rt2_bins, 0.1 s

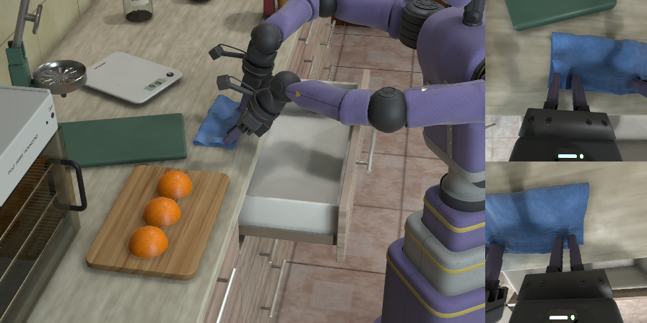R 421 -290 175, 23 -18 -96, -59 -81 1, 10. L 496 -185 175, 53 -41 -75, -61 -79 0, 19. Camera 995 1161 1114, -30 -76 -57, -92 38 -3

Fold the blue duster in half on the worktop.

0 128 128 128 128 128 128 166 129 129 128 128 128 128 161
